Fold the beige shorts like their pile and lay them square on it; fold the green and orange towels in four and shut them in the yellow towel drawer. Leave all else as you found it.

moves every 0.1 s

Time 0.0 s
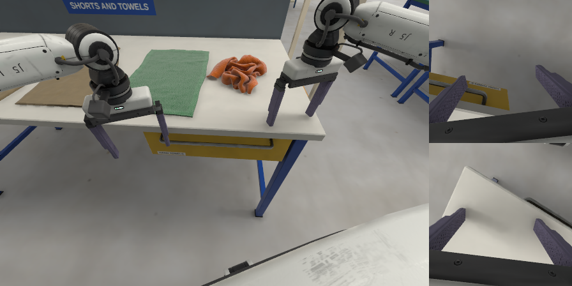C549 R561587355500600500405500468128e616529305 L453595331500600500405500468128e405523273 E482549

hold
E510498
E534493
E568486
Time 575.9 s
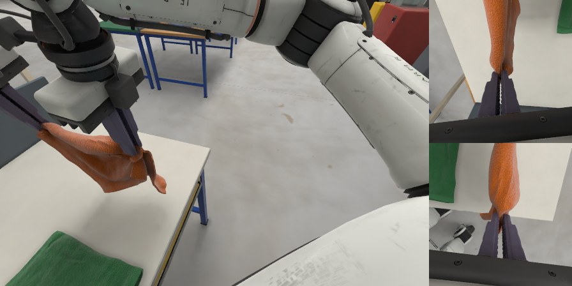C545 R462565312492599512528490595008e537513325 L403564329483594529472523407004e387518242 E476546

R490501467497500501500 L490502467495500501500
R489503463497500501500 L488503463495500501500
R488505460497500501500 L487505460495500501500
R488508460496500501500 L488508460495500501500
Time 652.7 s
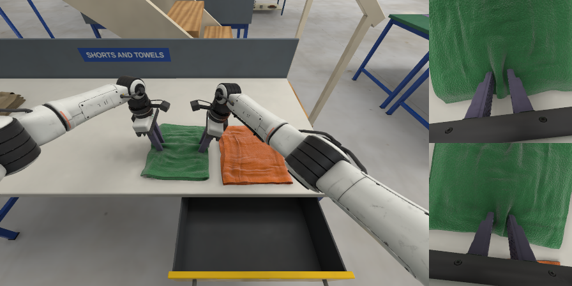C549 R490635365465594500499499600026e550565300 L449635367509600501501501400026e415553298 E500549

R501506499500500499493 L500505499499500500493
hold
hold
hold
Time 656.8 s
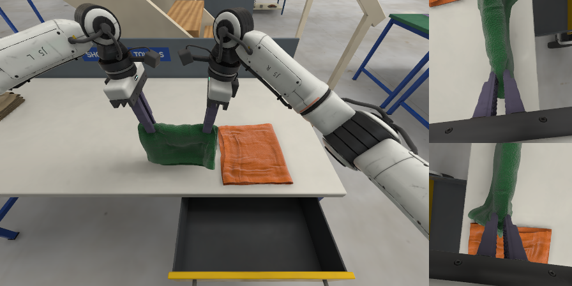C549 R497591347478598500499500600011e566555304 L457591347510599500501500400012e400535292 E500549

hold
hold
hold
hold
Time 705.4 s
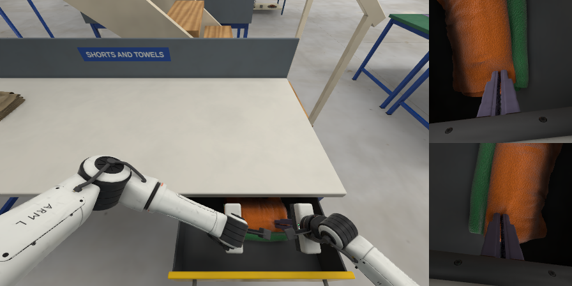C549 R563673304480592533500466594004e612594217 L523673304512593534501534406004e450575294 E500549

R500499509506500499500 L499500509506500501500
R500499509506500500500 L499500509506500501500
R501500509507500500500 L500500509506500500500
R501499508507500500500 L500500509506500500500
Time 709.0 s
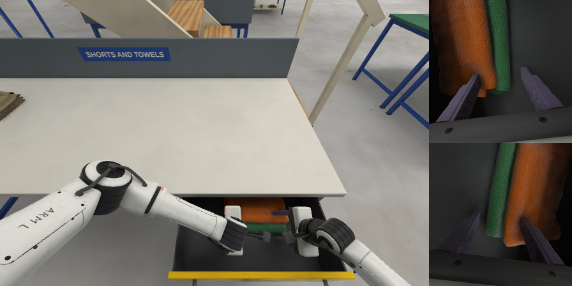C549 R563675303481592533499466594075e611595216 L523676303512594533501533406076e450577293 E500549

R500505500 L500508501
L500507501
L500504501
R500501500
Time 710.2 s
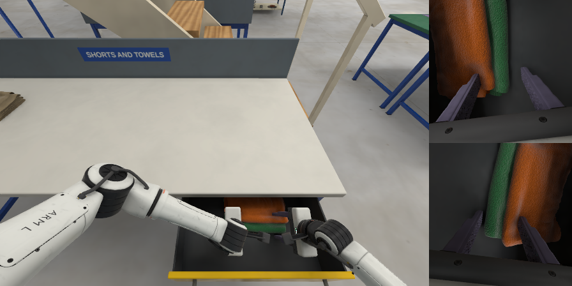C549 R563677304481592535499464593067e610595217 L523678304512593535501535406069e450578292 E500549

R501502503502500500496 L499502504503500500487
R501501503503500500500 L500502502503500500500
R500501502503500500496 L499502502502500500495
R500501503503500500500 L499502502502500500500
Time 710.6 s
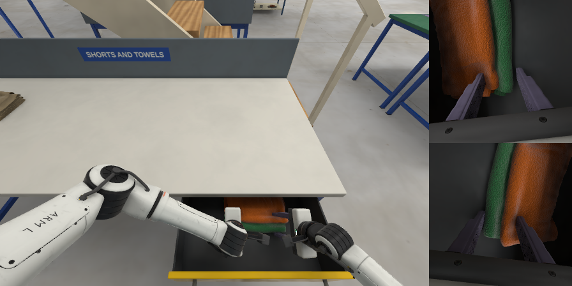C549 R563677305481590539499460592059e610595215 L523678305512591539501540408058e451579292 E500549

R501501503503500500496 L499503502503500500496
R501501503503500500500 L499503503503499501500
R501501503503500500495 L499502502503499501496
R501501503504500500500 L499502503503500500500
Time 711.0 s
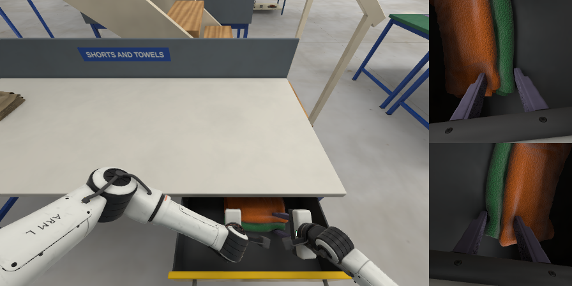C549 R563677306481588544499455589051e610595213 L523678306512589545501545411051e452580291 E500549

R501502502504500500496 L499502503503500500495
R501501503503500500500 L499502503503500500500
R501501503502500500495 L499502502502500500496
R501501503 L499502503
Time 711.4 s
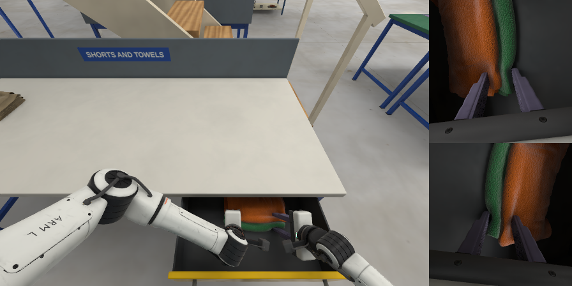C549 R563677307480586548499451587043e609595212 L523678307512587548501549413043e452581290 E500549

R500500503501500499495 L499502502500500501495
R500500503 L499502503
R500501503500501500495 L499502503499499500495
R501501503 L499501503
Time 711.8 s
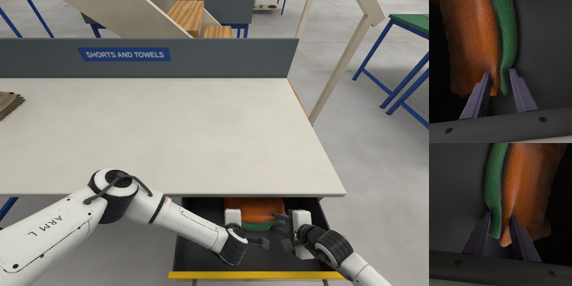C549 R563677308481585549499450587035e609595212 L523677308512587549501549413035e452581290 E500549

R501500503499500500491 L499502502499500500491
R501500503 L499502503
R501501502500500500472 L499502502500500500473
R501501502 L499502502
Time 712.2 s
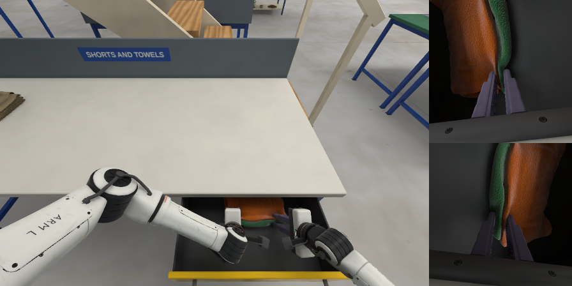C549 R563676308481585548499451587020e609595213 L523677309512586549501549413013e452580291 E500549

hold
hold
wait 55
R501498501 L499498501
R501494500 L499494501
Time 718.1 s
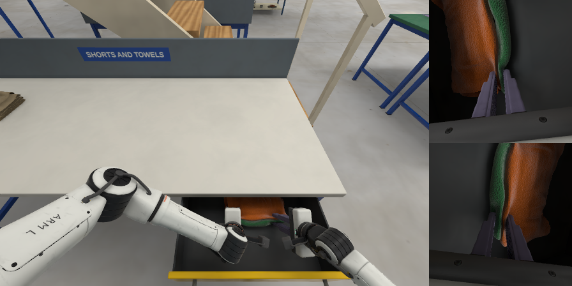C549 R563675309481585548500451587020e609595212 L523676309512586549501549413013e452580291 E500549

R501491500 L499491500500499501500
R500489500501500500500 L500488500
R500486500 L501485499
R500484499501499500500 L500483499501500501500
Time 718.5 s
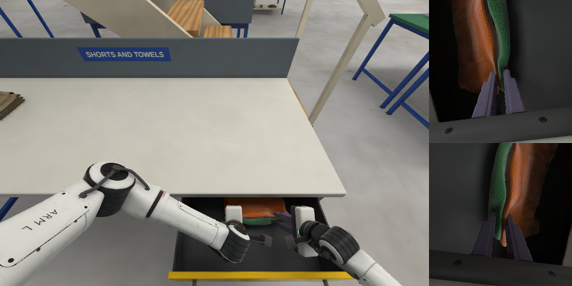C549 R563670308481585549499450587019e610594211 L523670309511586549501549413013e451578292 E500549

R500482498502499500500 L500480498
R500480497 L500479496501500500500
R500481496 L500482494
R500484494 L500485492
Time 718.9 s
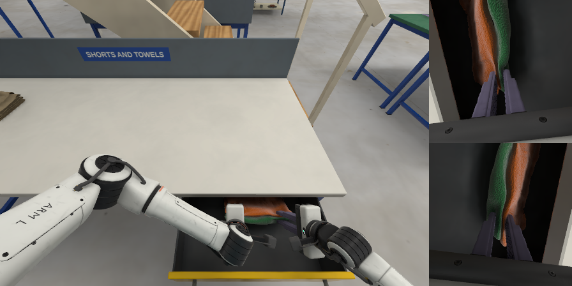C549 R563662306480585550499449586019e613591210 L523662306511586550501550413013e450574294 E500549

R500489491499500500500 L501489490499500500500
R500493487498500500500 L501492487498500500500
R500495486497500500500 L500495486498500500500
R500496485497500500500 L500497485498500500500
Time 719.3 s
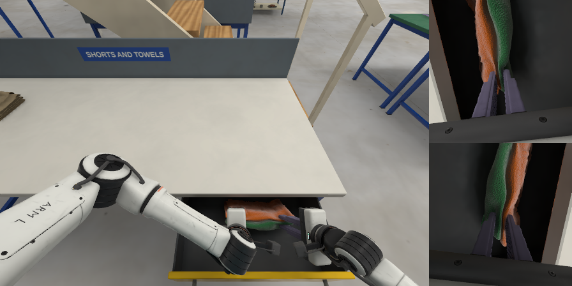C549 R563659301480586547499452588019e616588207 L523659301511587547501548412013e450574295 E500549

R500498486498500500500 L500498485497500500500
R500499487498500500500 L500499487
R500500492 L500500492
L500500497499500500500
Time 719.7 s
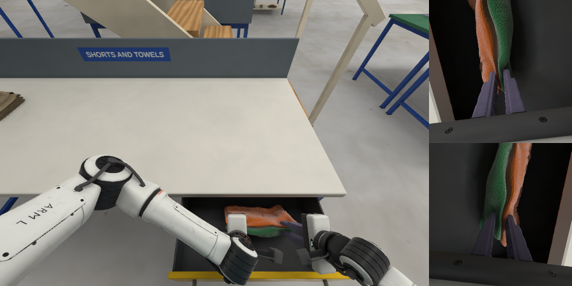C549 R563658296481587545499454589019e617586205 L523658296511588545501546411013e450575294 E500549

hold
hold
hold
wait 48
R500492501503500499500 L500492501503500500500
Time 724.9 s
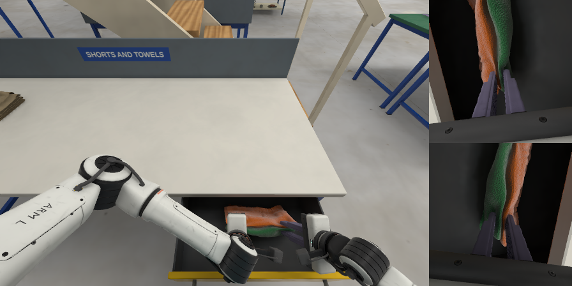C549 R563658297481587545499454589019e617586204 L523658296511589545501545411013e450575294 E500549

R499483503506500500500e497497488 L500484503506500500500
R499477505509500500500e482503475 L501477505509500500500
R500474508511500500500e467509466 L501474508511500500500e510490505
R501474511512500500500e463510469 L500475511511500501500e513484506
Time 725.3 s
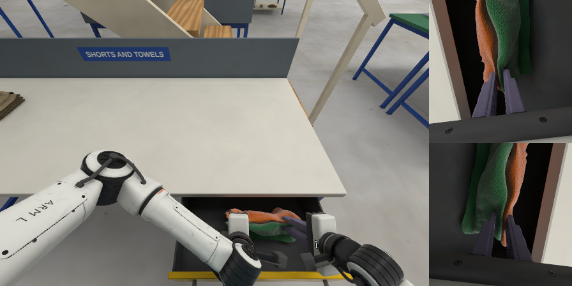C549 R563649299480581555499444583019e610587195 L523649299512583555501555417013e452572296 E500549

R501477515512500499500e468508478 L500479513511500501500e511486505
R501481516510500499500e477507488 L500482516510500500500e508489504
R500485515509500500500e486506495 L500484516509500500500e507487505
R500492510e493503498 L500490510506500500500e506490504
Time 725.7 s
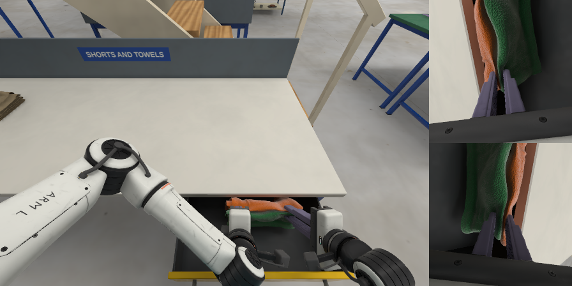C549 R563641305481573566499433574018e600590189 L523641305511574566500566425012e456566298 E500549

R500497504e497501499
Re499499499
hold
R500500500501500500500
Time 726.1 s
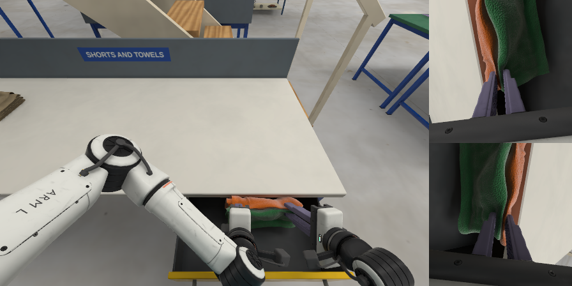C549 R563640306481572567499432573018e599591189 L523641306511573567500568426012e457565299 E500549

hold
hold
hold
hold
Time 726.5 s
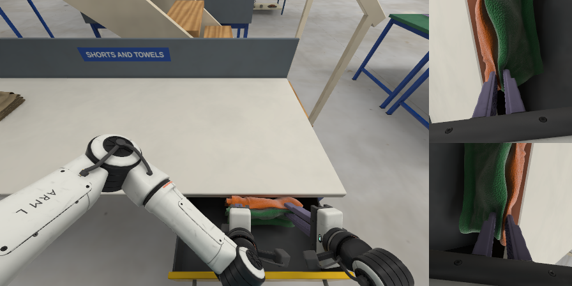C549 R563640306481572567499432573018e599591189 L523641306511573567500568426012e457565299 E500549

hold
hold
hold
hold
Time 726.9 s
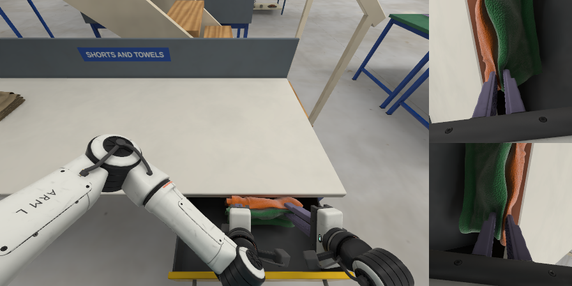C549 R563641306481572567499432573018e599591189 L523641306511573567500568426012e457565299 E500549

hold
hold
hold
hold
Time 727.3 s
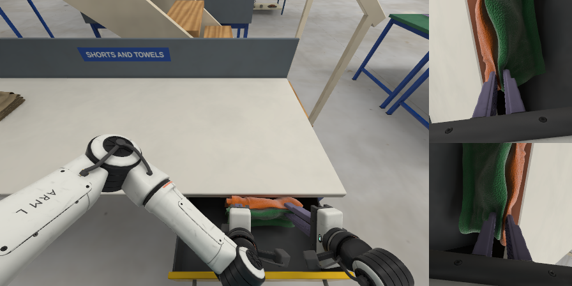C549 R563640306481572567499432573018e599591189 L523641306511573567500568426012e457565299 E500549

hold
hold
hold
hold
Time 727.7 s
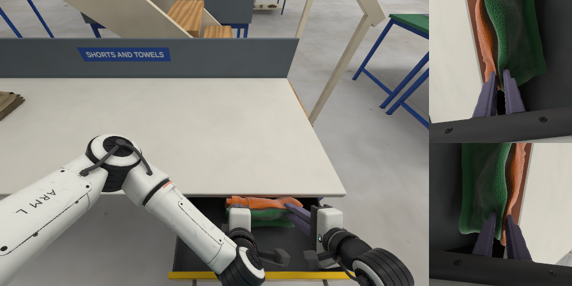C549 R563640306481572567499432573018e599591189 L523641306511573567500568426012e457565299 E500549

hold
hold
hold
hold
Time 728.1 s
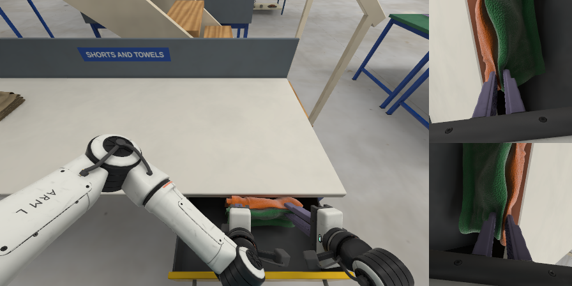C549 R563640306481572567499432573018e599591189 L523641306511573567500568426012e457565299 E500549

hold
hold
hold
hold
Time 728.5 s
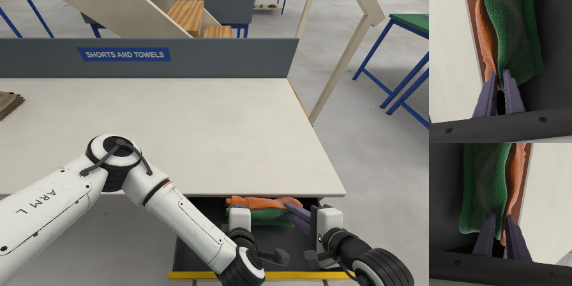C549 R563640306481572567499432573018e599591189 L523641306511573567500568426012e457565299 E500549

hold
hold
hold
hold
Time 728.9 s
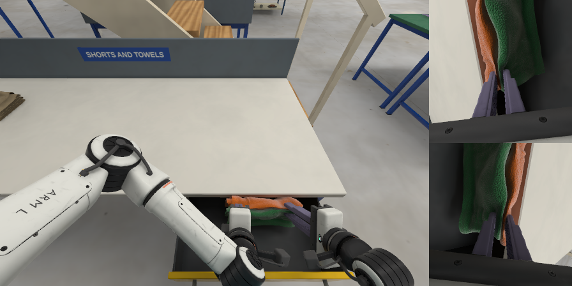C549 R563640306481572567499432573018e599591189 L523641306511573567500568426012e457565299 E500549

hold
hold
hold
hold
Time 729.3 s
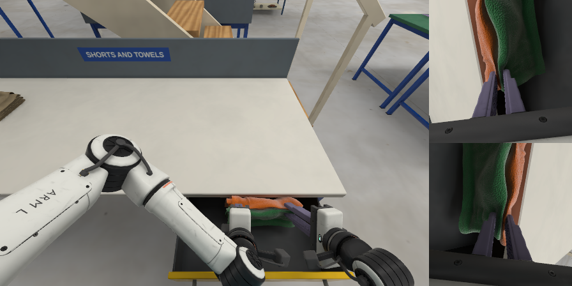C549 R563640306481572567499432573018e599591189 L523641306511573567500568426012e457565299 E500549

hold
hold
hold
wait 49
R499506508502500500500 L500506508502500500500
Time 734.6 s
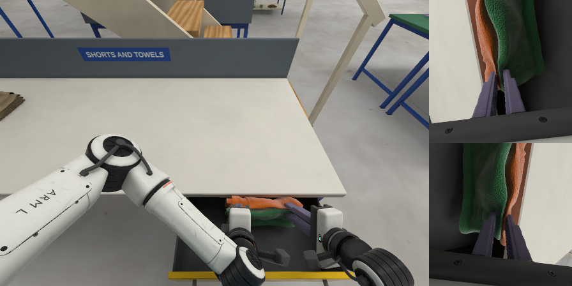C549 R563640306481572567499432573018e599591189 L523641306511573567500568426012e457565299 E500549

R500515507499500500500 L499515508499500500500
R500533468480500500500 L499533468479500500500
R500546426460500500500 L499546426460500500500
R500545431459500500500 L500545431460500500500
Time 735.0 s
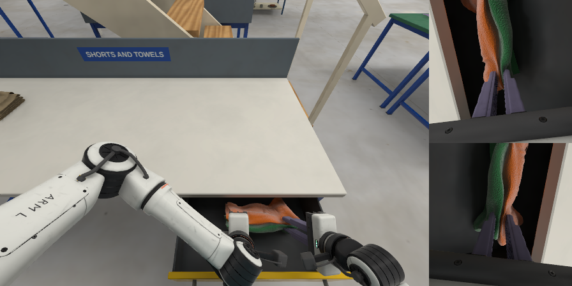C549 R563653293481587545499454589018e601591192 L523654293511589544500544410012e453570297 E500549

R501538461468500500500e503517532 L501537462469500500500
R501528481478500500500 L501527482479500499500
R500518487485500500500 L500518488486499499500
R500511489489500500500 L500511491490499500500
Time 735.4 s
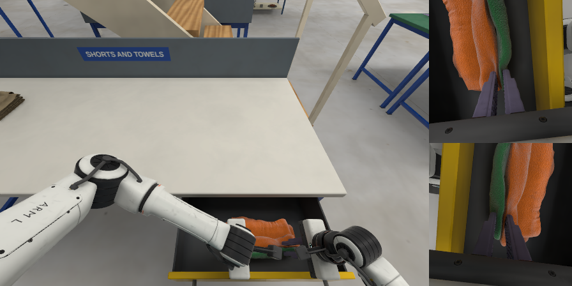C549 R563666281481597512499488599018e602596203 L524666281511599512501512401011e448575294 E500549

R500508492491500500500 L500508492491500500500
R500505496494500500500 L500505496494500500500
hold
hold
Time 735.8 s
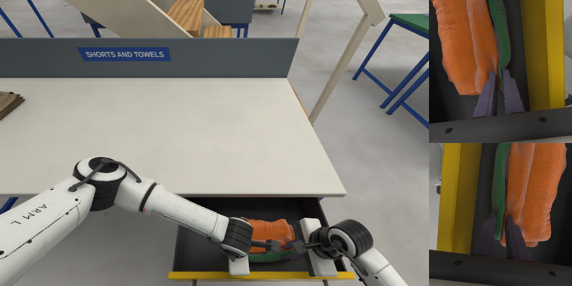C549 R563668279481598504499496600018e602598206 L524668279511599503501503400011e447576294 E500549

hold
hold
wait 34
R500502497497500500500 L499502497497500500500
R500504495495500500510 L499504495496500500515
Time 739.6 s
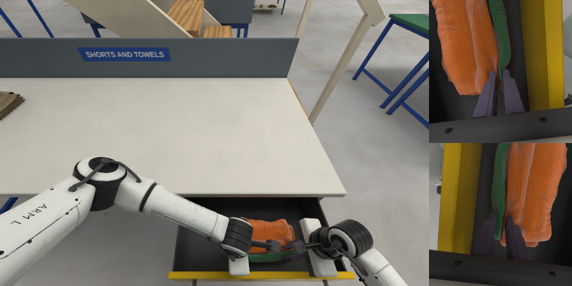C549 R563668279481598503499497600018e602598206 L524668279511599502501502400011e447576294 E500549

R500505495495500500509 L500504495496500500500
R500504496496500500517 L500504496496500500523
R500503496496500500500 L500503497496500500500
R500502497495500500500 L500503497496500500500
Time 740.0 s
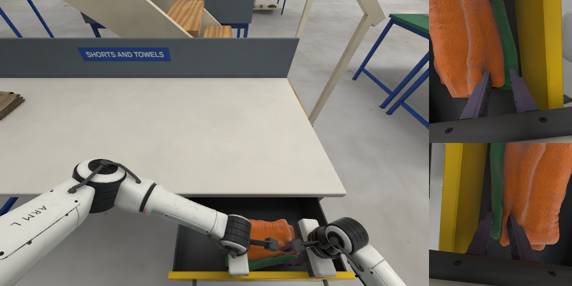C549 R563670277481598497499503600028e602599208 L524670277511599497501496400034e447577293 E500549

R500502498495500500500 L500503497495500500500
R500502497495500500500 L500502497495500500500
R500502496495500500500 L500502496495500500500
R500501496495500500500 L500501496496500500500
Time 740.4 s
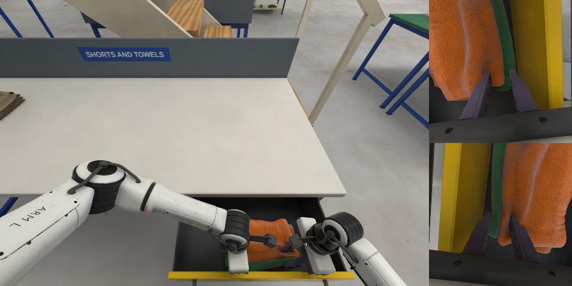C549 R563671275481598490499510600035e601600212 L524671275511599489501489401034e447577293 E500549

R500500496496500500500 L500500496497500500500
R500498496497500500500 L500497497497500500500
R500492498 L500492498
R500484500e513494505 L500485500
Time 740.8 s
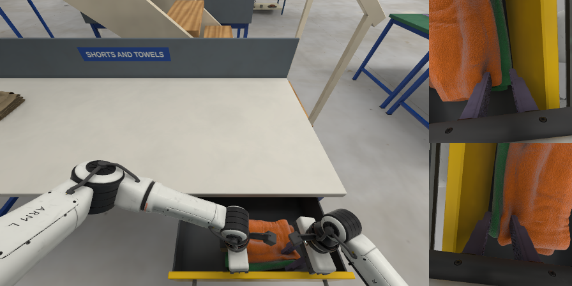C549 R563670274481597486499514599035e602600213 L524670274511598485501485401034e446577293 E500549

R500476502502500500500 L500476502502500500500
R501470504503499500500e516490503 L500469504504500500503
R501464506504500501500e519488506 L499464507505500499503
R503460510505500502506e525484509 L497461510505500498506
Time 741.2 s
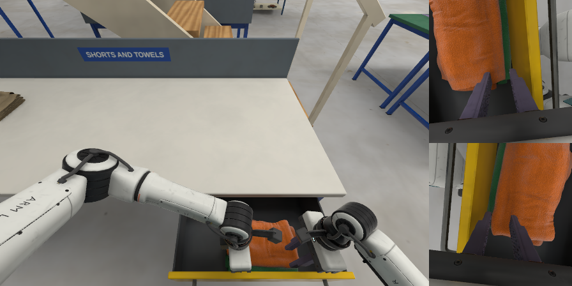C549 R563657276481598490499510600035e609596215 L523657276512599490501490400034e444571297 E500549

R508460512504500504500e524483507 L492460512504500495500
R513463512504500506509e518485502 L486463513504500492507
R516474509503500508500 L478473511503499491500
R518485505502500508504 L472484508502499491506
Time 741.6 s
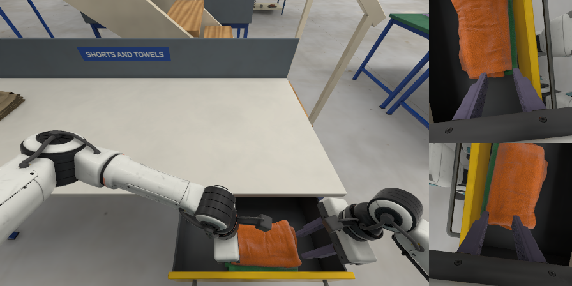C549 R568641281473596496499503600044e618589216 L517641281523597497501496400047e430562299 E500549

R519490503501501508500 L470489508501500491500
R519491503501501508503 L470489508501500491507e448487485
R520491503502500507500 L470489508501500491500
R519491503502500507504 L469490507501500491509
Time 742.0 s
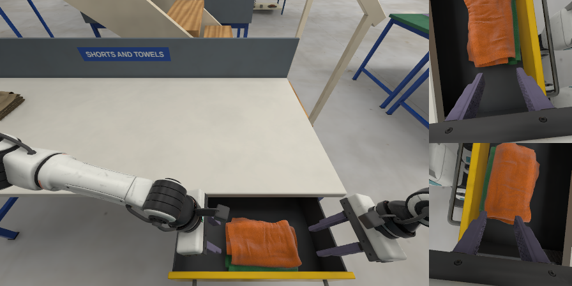C549 R576637282463593498499502600050e620584210 L506637284534594499501498400060e407557292 E500549

R517495502501500507500 L469494506501500491500
R515499501500500507504 L469498505500500490508
R515501501500500507500 L469501504500500489500
R515501500500500507504 L469501504500500489509
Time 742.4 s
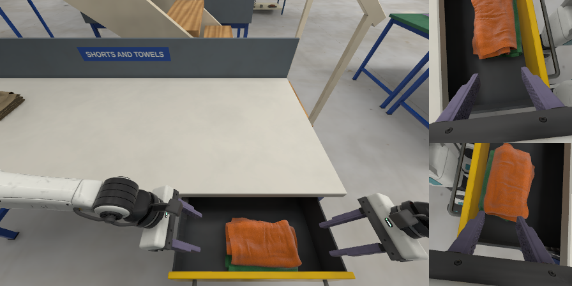C549 R584635283451587500499500600058e621583208 L491634286550587500501500400077e386553276 E500549

R515501500500500507500 L468501504499500489500e469483462
R515500501499500507504 L469500506500500489509e475481466
R515500502500500507500 L469500506500500490500e479488465
R515500501500500507500 L470500505500500490500e484495466
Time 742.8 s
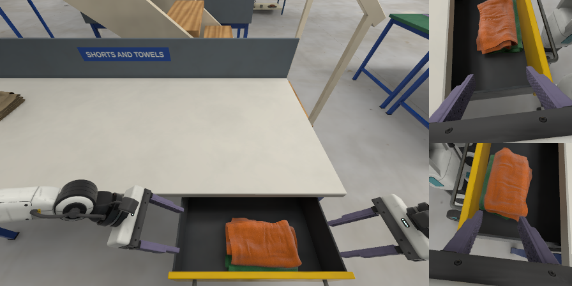C549 R590636283442581499499500600066e621583209 L477635288563577500502499400095e374546260 E500549

R511501500500500506500 L475500503500501491500e488496473
R509501500500500505504 L480501502501501493505
R508501500500500504500 L483501501500500494500
R507501500500500504500 L484501500500500495500
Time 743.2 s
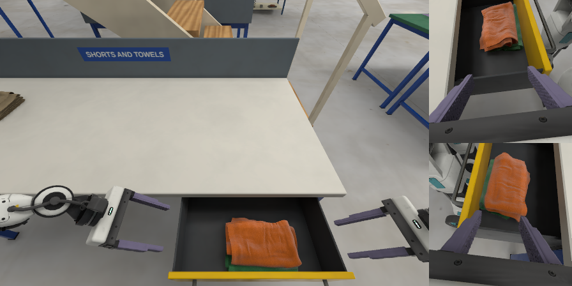C549 R595636283435576499499500600070e622583210 L467635289572570500502499400100e370545250 E500549

R504501500e504496502 L491500501
L498500500500501499500
hold
L500500500
